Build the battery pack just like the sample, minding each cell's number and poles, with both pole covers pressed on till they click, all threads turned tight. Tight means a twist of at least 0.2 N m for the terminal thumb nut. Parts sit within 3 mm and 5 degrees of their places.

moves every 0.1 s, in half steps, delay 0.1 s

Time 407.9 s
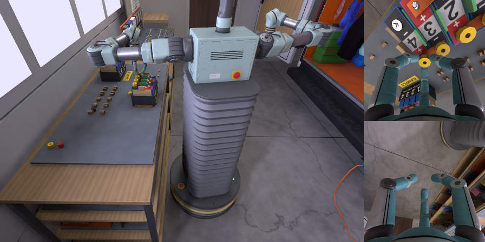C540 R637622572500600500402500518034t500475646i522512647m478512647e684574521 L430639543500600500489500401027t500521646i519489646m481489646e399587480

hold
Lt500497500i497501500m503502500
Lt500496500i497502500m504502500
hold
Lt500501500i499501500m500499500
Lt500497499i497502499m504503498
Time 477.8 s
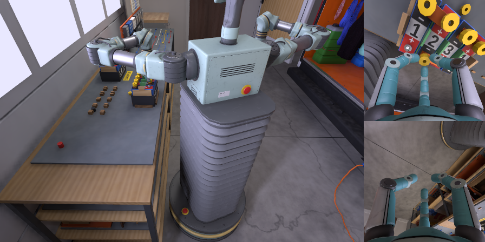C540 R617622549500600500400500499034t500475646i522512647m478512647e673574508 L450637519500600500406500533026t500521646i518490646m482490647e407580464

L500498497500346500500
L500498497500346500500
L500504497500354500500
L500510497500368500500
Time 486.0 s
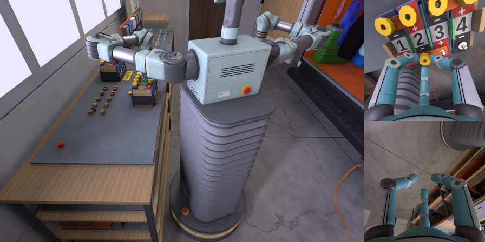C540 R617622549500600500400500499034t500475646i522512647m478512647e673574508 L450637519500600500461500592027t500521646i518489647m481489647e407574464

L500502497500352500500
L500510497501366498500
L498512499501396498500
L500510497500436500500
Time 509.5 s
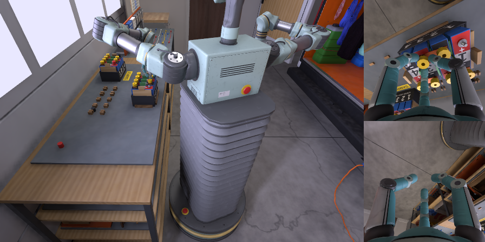C540 R617622549500600500400500499034t500475646i522512647m478512647e673574508 L451639531500600500509500400026t500518647i519489647m481489646e415557474

L500492500500498500500
L499482502500494500500
L498476503500474500500
L499480502502444501500
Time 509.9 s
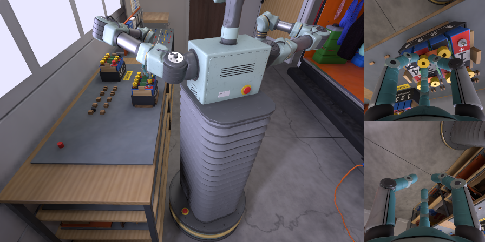C540 R617622549500600500400500499034t500475646i522512647m478512647e673574508 L451638531500600500513500401025t500519647i519489647m482490646e415556474

L498488499500410500500t500499499
L498496499500380500500t500500499e499506502
L498498499500360500500t500502500m500499500
L498498499500348500500t500503500m499499500
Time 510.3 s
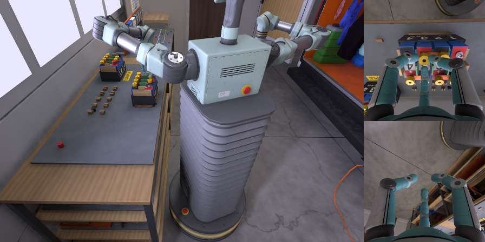C540 R617622549500600500400500499034t500475646i522512647m478512647e673574508 L451637531500600500563500423025t500519646i519489647m482490646e415556474

L500498497500344500500
L498498496500344500500
L500498497500344500500
L500498497502344501500
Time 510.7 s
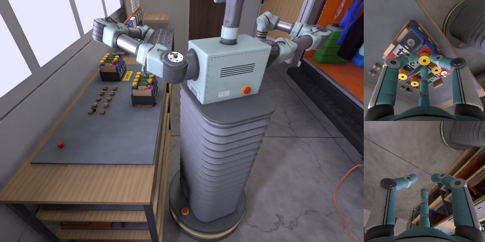C540 R617622549500600500400500499034t500475646i522512647m478512647e673574508 L451637531500600500600500496027t500521646i519489647m481489646e414559474

L500498497502342501500
L498498496500342500500
L500498497501342498500
L500498497501344498500
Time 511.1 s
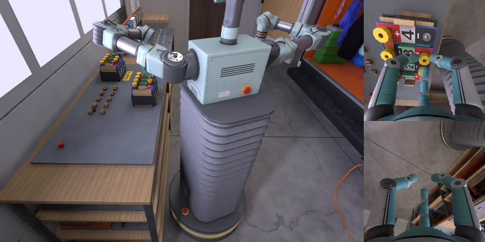C540 R617622549500600500400500499034t500475646i522512647m478512647e673574508 L451637531500600500560500580027t500521646i519489647m481489646e413562473

L500498497502344501500e497514500
L500498497500344500500
L500498497500344500500
L500498497500342500500
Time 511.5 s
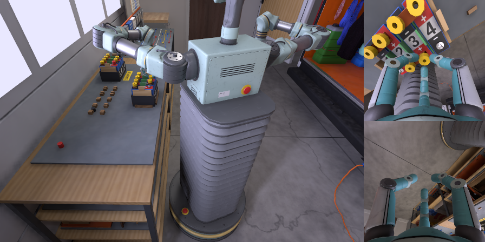C540 R617622549500600500400500499034t500475646i522512647m478512647e673574508 L451637531500600500481500598027t500521646i519489647m481489646e413565473

L500498497500342500500
L498498499500342500500
L498498499500344500500
L498498499500344500500
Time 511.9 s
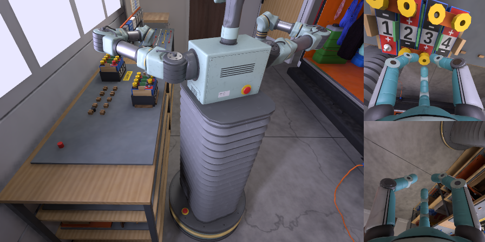C540 R617622549500600500400500499034t500475646i522512647m478512647e673574508 L451637531500600500419500559027t500521646i519489647m481489646e412569473

L498498496500344500500
L500498497502344501500
L500498497502344501500
L500498497502344501500
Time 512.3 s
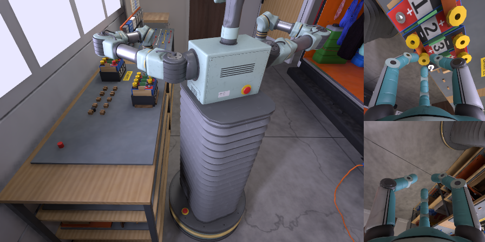C540 R617622549500600500400500499034t500475646i522512647m478512647e673574508 L451637531500600500402500478027t500521646i519489647m481489646e412573473

L500502497501350498500e500526503
L500510497501364498500
L500512497501394498500
L500510497500434500500
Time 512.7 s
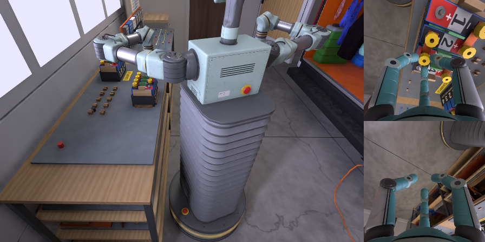C540 R617622549500600500400500499034t500475646i522512647m478512647e673574508 L451638531500600500444500417027t500521646i519489647m481489646e411577473

hold
hold
hold
hold
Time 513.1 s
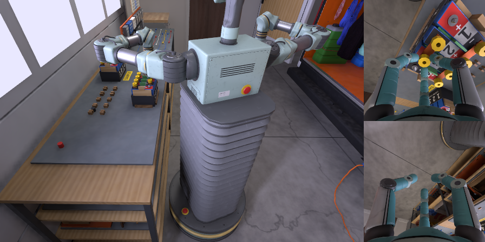C540 R617622549500600500400500499034t500475646i522512647m478512647e673574508 L451639531500600500456500410027t500521646i519489647m481489646e411579473

Lt500497500i495503499m503502500
Lt500496500m504502500
Lm504502500
Lt500500499i498501499m501501499
Lt500497498i494503497m505503497
Lt500493497i490506495m509505495
L498498496500506500500t500491497i488507494m511506495
L498496496500534500500t500492497m510506495
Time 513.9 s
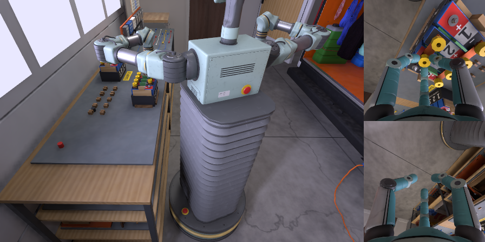C540 R617622549500600500400500499034t500475646i522512647m478512647e673574508 L451639531500600500456500410022t500519646i516491646m484491646e411579473

L498496496500568500500
L500496497500606500500
L500498497500632500500t500494497i492507495m508505496
L500498497500648500500t500496498i493506496m507504497
